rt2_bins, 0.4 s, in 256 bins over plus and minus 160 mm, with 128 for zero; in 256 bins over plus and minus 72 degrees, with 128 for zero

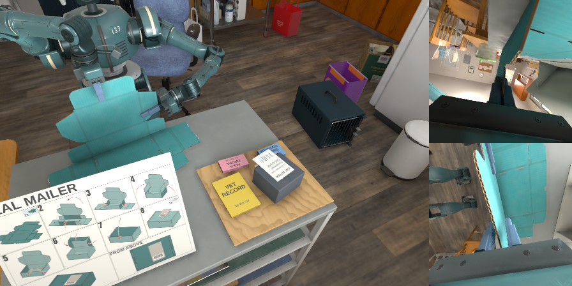R 505 -67 247, -4 0 -100, 99 12 -4, 22. L 484 54 112, 12 -97 -21, 99 13 -4, 2. Base. Camera 1296 -28 757, -63 29 -72, 41 91 0

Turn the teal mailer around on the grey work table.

0 127 137 128 128 128 128 204 128 128 128 128 128 128 255 128 128 128
